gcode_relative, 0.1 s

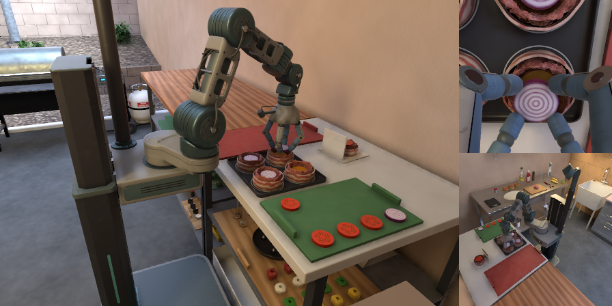R 475 -49 68, 0 -1 -100, 70 71 0, 47, tips 0 -32 157, 33 0 157, 0 34 157, -33 0 157. Base. Camera -99 -903 527, 35 83 -44, 92 -39 1

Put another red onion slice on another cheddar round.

G91 G1 X-0.5 Y0.7 Z-0.1 A0.0 B0.0 C0.0 S31.9
